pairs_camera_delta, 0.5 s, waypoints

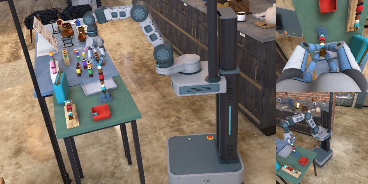R -240 -190 1997, 12 87 48, -78 -21 59, 21, tips 0 -19 157, 21 0 157, 0 21 157, -19 0 157. Base. Camera 1013, -12 -87 -47

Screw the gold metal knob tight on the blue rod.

position x=-2 y=+1 z=+0 rotation rx=+7.7 ry=+54.2 rz=+29.7 grip=-16 thumb thumb_x=+0 thumb_y=+8 thumb_z=-4 index index_x=-13 index_y=+0 index_z=-6 middle middle_x=+0 middle_y=-14 middle_z=-7 ring ring_x=+13 ring_y=+0 ring_z=-6 | base forward=+0 left=+0 turn_left=+0.0
